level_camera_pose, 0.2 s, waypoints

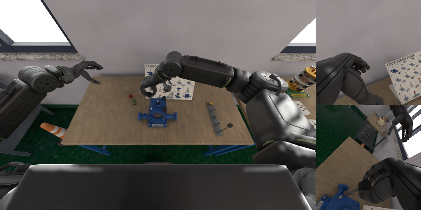R -43 415 332, 0 100 1, -98 0 18, 21, tips 13 23 104, 20 56 105, 5 56 105, -8 36 47, -18 35 43. L -279 345 391, 50 81 30, 0 34 -94, 65, tips 12 0 104, 18 -78 105, 3 -78 105, -11 -79 102, -23 -80 90. Base. Head 0 57. Camera 1588, 0 84 54, 100 0 0
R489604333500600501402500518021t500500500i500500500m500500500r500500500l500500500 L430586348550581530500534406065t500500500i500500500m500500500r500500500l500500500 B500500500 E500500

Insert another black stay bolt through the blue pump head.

R489606332500600501402500518006t501521493i499490497m500489496r500499501
